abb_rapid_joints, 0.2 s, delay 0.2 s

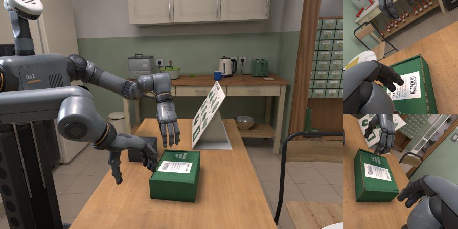R joints 57 73 -53 95 111 -52 -35, 633 -228 189, 6 12 -99, 51 85 13, 72, tips 17 3 124, 28 91 125, 6 91 125, -16 89 122. L joints 44 42 -38 104 63 -74 -2, 598 79 155, -2 6 -100, -57 82 6, 78, tips 16 0 124, 28 -95 125, 6 -94 124, -17 -94 121. Torso joints 653. Base. Camera 943 -732 522, -35 89 -30, 94 35 -3
T_ROB_R: MoveAbsJ [56.7,72.9,-52.8,94.7,111.1,-51.8,-34.7], vmax, fine, tool0;
T_ROB_R: g_MoveTo 71.6;
T_ROB_R: Set_thumb [16.6,2.9,124.2];
T_ROB_R: Set_index [27.6,91.1,124.9];
T_ROB_R: Set_middle [5.6,91.0,124.9];
T_ROB_R: Set_ring [-16.3,89.0,121.7];
T_ROB_L: MoveAbsJ [44.3,42.2,-37.6,104.4,63.2,-74.1,-1.8], vmax, fine, tool0;
T_ROB_L: g_MoveTo 78.2;
T_ROB_L: Set_thumb [16.2,0.3,123.6];
T_ROB_L: Set_index [27.9,-94.6,124.7];
T_ROB_L: Set_middle [5.6,-94.1,124.2];
T_ROB_L: Set_ring [-16.8,-93.5,121.2];
Set_torso [652.5];
Set_base [0.0,0.0,0.0];

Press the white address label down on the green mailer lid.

T_ROB_R: MoveAbsJ [56.7,72.9,-52.8,94.8,111.0,-51.7,-34.6], vmax, fine, tool0;
T_ROB_R: g_MoveTo 80.4;
T_ROB_R: Set_thumb [16.7,-1.9,123.2];
T_ROB_R: Set_index [27.6,95.2,124.7];
T_ROB_R: Set_middle [5.6,95.0,124.8];
T_ROB_R: Set_ring [-17.4,95.4,121.4];
T_ROB_L: MoveAbsJ [30.0,54.9,-24.0,119.0,66.2,-70.8,1.9], vmax, fine, tool0;
T_ROB_L: g_MoveTo 80.6;
T_ROB_L: Set_thumb [16.3,2.0,123.6];
T_ROB_L: Set_index [27.9,-95.3,124.8];
T_ROB_L: Set_middle [5.6,-95.3,124.2];
T_ROB_L: Set_ring [-16.6,-95.2,121.1];
Set_base [0.1,0.0,0.0];
